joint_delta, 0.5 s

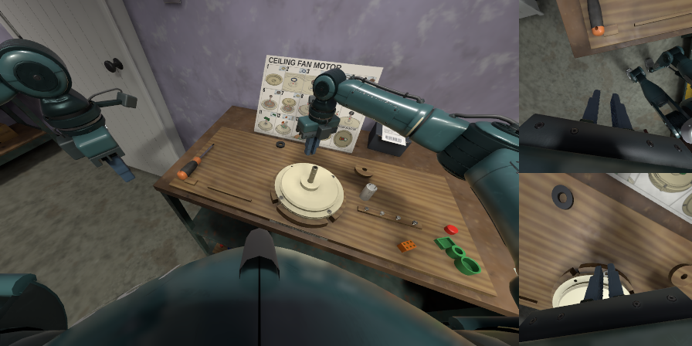R joints 81 31 -79 77 81 -95 29, 548 -169 85, 0 0 -100, 29 -96 0, 10. L joints 123 70 -114 121 103 -91 3, 370 303 173, 0 0 -100, -71 -71 0, 20. Torso joints 387. Base. Head 0 48. Camera 108 0 463, 67 0 -74, 0 -100 0

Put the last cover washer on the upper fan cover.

R497456498571503484549490 L501500501500501499500500 B500500500 E500499
